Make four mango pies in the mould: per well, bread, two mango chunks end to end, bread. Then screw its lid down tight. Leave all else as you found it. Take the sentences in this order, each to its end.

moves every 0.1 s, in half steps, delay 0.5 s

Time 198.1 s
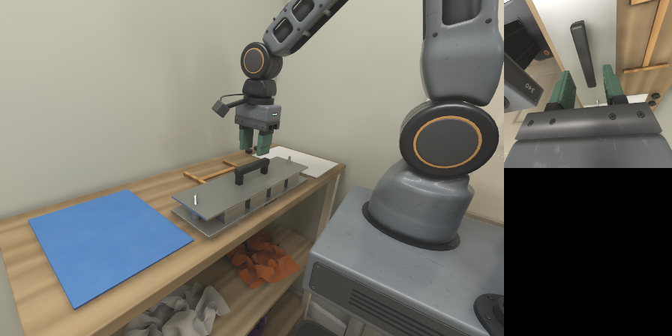C523 R506540388500600500428499569044e563440352

R501500608501554498500
R499502607502554501500
R501506606502554501500
R501512606501552498500
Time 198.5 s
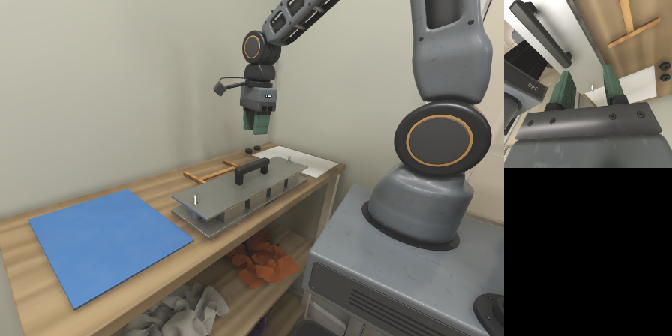C523 R506536409500600499458501591044e558443360

R499522604501552498500
R500534600502552501500
R500552593502554501500
R500566580500552500500
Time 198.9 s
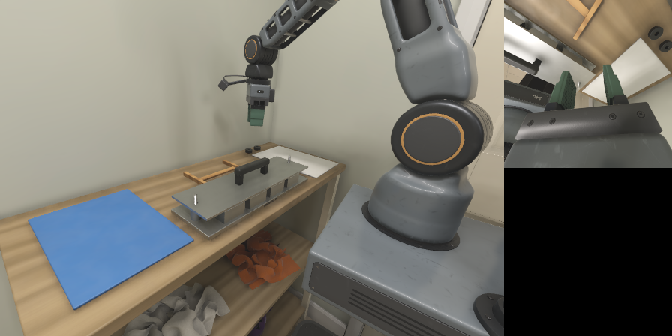C523 R506536432500600499496501600044e553449373

R499576562500550500500
R499576544502544501500
R500562527503534500500
R499542514503522500500
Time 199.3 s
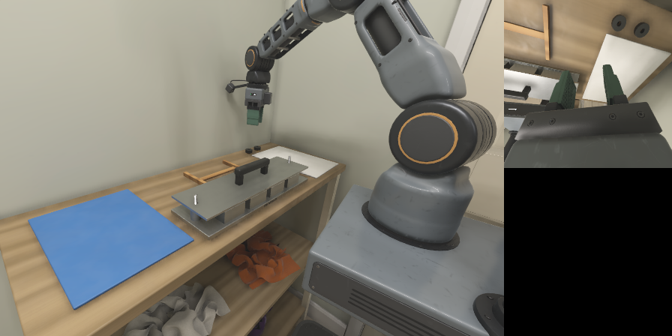C523 R506542453500600500534500594044e548461388

R498520503
R500506500500502500500
hold
hold
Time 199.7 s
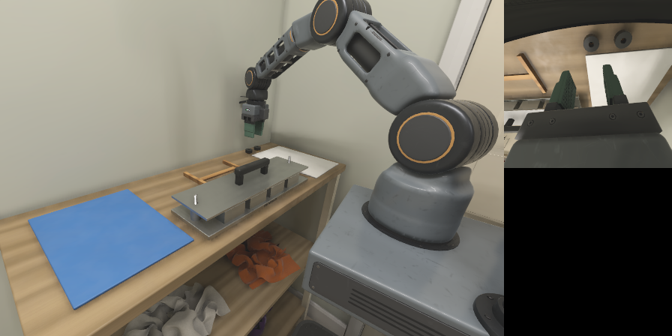C523 R506557463500600500561500579044e545472398

R491516508
R482534517
R482550517
R490552510
R498544503
